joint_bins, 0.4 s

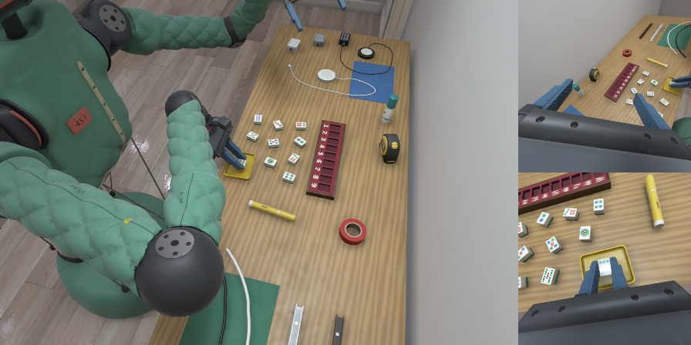R joints 102 21 -106 140 -127 95 121, 531 42 24, 65 0 -76, 0 -100 0, 21. L joints 40 53 1 124 -90 84 -26, 668 354 290, 57 -64 -51, -82 -45 -36, 110. Torso joints 474. Camera 741 -577 808, -15 60 -79, 97 25 0

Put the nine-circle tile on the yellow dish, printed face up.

128 128 128 128 127 129 129 84 128 128 128 128 128 128 128 255 128
